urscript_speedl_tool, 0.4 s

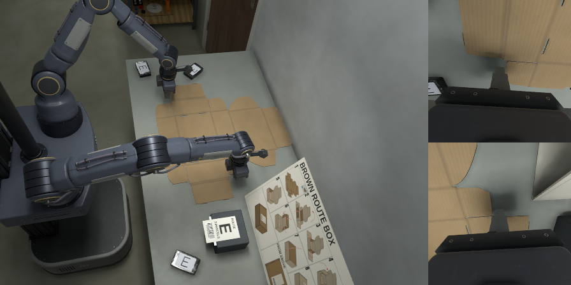R 217 1139 599, 8 100 2, 24 0 -97, 0. L -72 1140 967, -3 100 -1, 23 0 -97, 0. Base. Camera 1177, 10 84 54, 99 -12 0

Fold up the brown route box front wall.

speedl(in_tool([-0.009, -0.006, 0.031, 0.00, 0.00, 0.00]), a=5) # right
rq_move(254) # right
speedl(in_tool([0.004, 0.006, 0.031, 0.00, 0.00, 0.00]), a=5) # left
rq_move(255) # left
set_base([0.000, 0.000, 0.000])
